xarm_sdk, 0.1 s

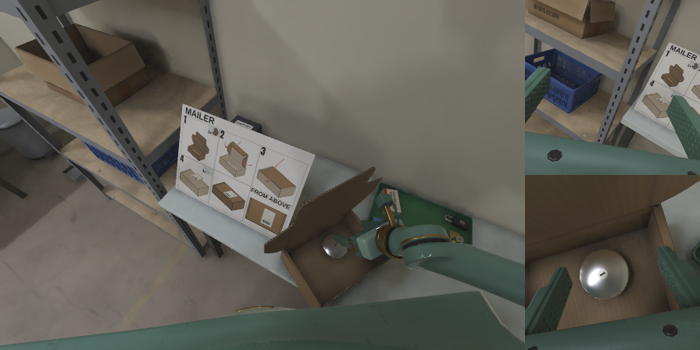R 312 -267 114, 51 19 -84, 34 -94 0, 81. L 196 492 326, 98 -16 -10, -15 -99 6, 110. Base. Camera 102 -7 693, 58 -6 -81, -10 -100 0
right.set_servo_cartesian([312.4, -267.4, 114.2, -179.7, -32.8, 20.0])
right.set_gripper_position(627)
left.set_servo_cartesian([196.3, 492.4, 326.2, 148.1, -83.4, 23.1])
left.set_gripper_position(850)
base.move(0.0, 0.0, 0.0)

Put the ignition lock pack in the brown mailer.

right.set_servo_cartesian([325.3, -317.0, 118.9, -179.7, -32.8, 12.0])
left.set_servo_cartesian([196.1, 491.9, 326.4, 148.4, -83.4, 22.8])
base.move(0.1, -0.3, 0.0)
